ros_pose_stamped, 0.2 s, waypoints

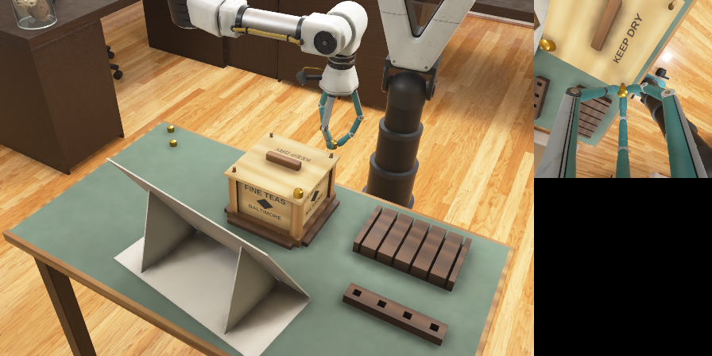R 290 -118 987, 0 0 -100, -99 12 0, 16, tips 0 -15 199, 12 7 199, -12 7 199. Base. Camera 1285 149 1691, -71 -32 -62, -41 91 0
pose: {position: {x: 0.2897, y: -0.1181, z: 0.9873}, orientation: {x: 0.662, y: -0.749, z: -0.002, w: 0.001}}
gripper: {position: 0.0159}
thumb: {thumb_x: 0.0000, thumb_y: -0.0147, thumb_z: 0.1987}
index: {index_x: 0.0123, index_y: 0.0072, index_z: 0.1987}
middle: {middle_x: -0.0121, middle_y: 0.0074, middle_z: 0.1988}
base: {forward: 0.0000, left: 0.0000, turn_left: 0.000}

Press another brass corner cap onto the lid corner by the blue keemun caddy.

pose: {position: {x: 0.2902, y: -0.1186, z: 0.9683}, orientation: {x: 0.662, y: -0.750, z: -0.001, w: 0.000}}
gripper: {position: 0.0012}
thumb: {thumb_x: 0.0000, thumb_y: -0.0055, thumb_z: 0.1957}
index: {index_x: -0.0022, index_y: 0.0001, index_z: 0.1936}
middle: {middle_x: 0.0033, middle_y: -0.0013, middle_z: 0.1928}
base: {forward: 0.0000, left: -0.0001, turn_left: 0.000}
